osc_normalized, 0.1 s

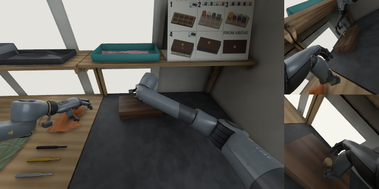R 677 43 117, 9 -1 -100, 94 32 8, 68, tips 17 4 124, 27 89 125, 6 89 125, -13 40 67. L 514 342 127, 26 -17 -95, -80 51 -31, 67, tips 17 -5 124, 27 -88 125, 6 -88 125, -13 -40 66. Base. Head 3 38. Camera 136 5 564, 79 4 -62, 5 -100 0

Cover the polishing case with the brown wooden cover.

[-0.025, -0.018, 0.034, 0.008, -0.007, -0.007, -0.41, 0.000, 0.000, 0.000, 0.000, 0.000, 0.000, 0.000, 0.000, 0.000, 0.000, 0.000, 0.000, -0.009, -0.003, 0.006, 0.000, 0.000, 0.007, -0.39, 0.000, 0.000, 0.000, 0.000, 0.000, 0.000, 0.000, 0.000, 0.000, 0.000, 0.000, 0.000, 0.000, 0.000, 0.000, 0.000, 0.000]
